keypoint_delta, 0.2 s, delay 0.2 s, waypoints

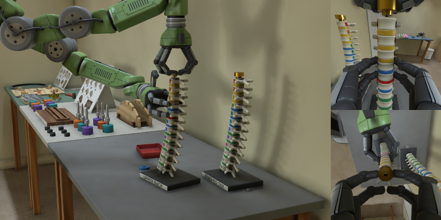R 31 170 1447, 0 100 0, 95 0 32, 22, tips 18 -19 130, 18 19 130, -18 9 126, -18 -10 126. L 19 272 1472, 53 17 -83, -84 0 -54, 29, tips 19 22 146, 18 -23 146, -18 -24 146, -18 23 146. Base. Camera 520, 0 19 98, 100 1 0

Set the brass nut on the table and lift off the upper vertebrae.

R511500511531500486469500513t500506497i500490496m500500499r500499499 L499500500514500509489500493t500486495i501522492m501523491r501479493 B500499500
